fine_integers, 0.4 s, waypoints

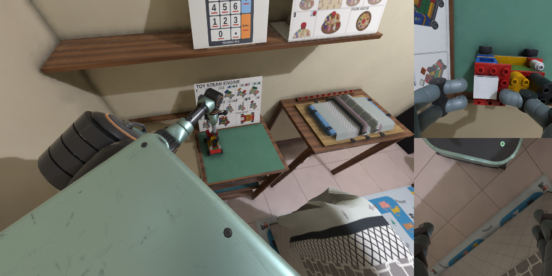R 103 -331 628, 0 0 -100, 97 26 0, 126, tips 0 -75 146, 12 74 147, -12 74 147. L 511 404 918, 0 1 -100, -55 -84 0, 36, tips 0 28 129, 12 -26 131, -12 -26 130. Base. Head 44 56. Camera 103 50 1625, 40 39 -83, 69 -72 0
10314,-33100,62761,19134,24878,-53,12610,0,-7495,14555,1151,7366,14673,-1152,7366,14673,51077,40437,91761,-30069,8960,94,3621,0,2755,12895,1152,-2587,13060,-1151,-2565,13027,0,0,0,7657,9750

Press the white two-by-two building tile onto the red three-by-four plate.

10307,-33093,62758,19124,24863,-45,12610,0,-7487,14559,1151,7360,14675,-1152,7360,14675,51082,40432,91767,-30066,8963,86,2266,0,2226,12899,1151,-1746,13058,-1151,-1731,13025,-1,1,1,7635,9751
